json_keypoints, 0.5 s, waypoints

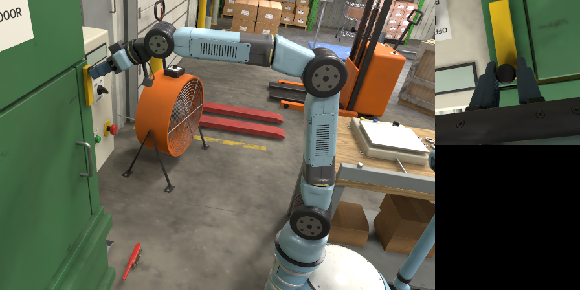R 893 0 1395, 85 -1 -53, 1 100 0, 26. Camera 479 894 1758, 4 -85 -52, -99 -11 12
{"arm": {"points": [791.5, 0.2, 1458.6, 892.9, -23.4, 1394.7, 893.1, 22.5, 1394.6]}}

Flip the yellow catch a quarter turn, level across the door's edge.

{"arm": {"points": [790.6, 45.5, 1449.8, 892.3, 10.2, 1394.4, 892.3, 41.4, 1384.3]}}
